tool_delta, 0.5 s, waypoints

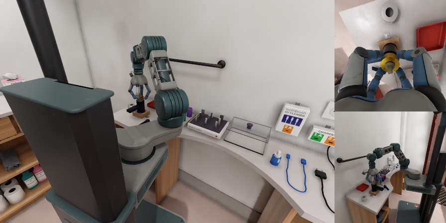R -180 411 978, 0 100 0, 100 0 -6, 53, tips 0 -36 157, 36 0 157, 0 36 157, -36 0 158. Base. Camera 1351, 1 47 88, 100 -1 0

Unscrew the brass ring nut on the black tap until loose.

R500499499500500458477t500503500i494500499m500492499r507500499 B500500500
